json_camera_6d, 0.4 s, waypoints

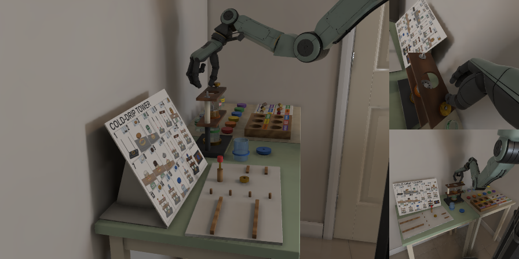R 39 -182 1507, 1 95 30, -92 13 -36, 33, tips 23 32 148, 31 84 150, 9 85 150, -14 49 79. Base. Camera 529, -1 -95 -30
{"arm": {"position": [0.039, -0.182, 1.507], "rotation": [0.380, 0.277, -0.883, -0.925, 0.129, -0.358], "gripper": 0.033, "thumb": [0.023, 0.032, 0.148], "index": [0.031, 0.084, 0.150], "middle": [0.009, 0.085, 0.150], "ring": [-0.014, 0.049, 0.079]}, "base": [0.000, 0.000, 0.000]}

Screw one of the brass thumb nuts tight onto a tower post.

{"arm": {"position": [0.059, -0.187, 1.526], "rotation": [0.499, 0.257, -0.828, -0.866, 0.164, -0.472], "gripper": 0.039, "thumb": [0.016, 0.026, 0.148], "index": [0.031, 0.084, 0.150], "middle": [0.008, 0.085, 0.150], "ring": [-0.013, 0.049, 0.079]}, "base": [0.000, 0.000, 0.000]}
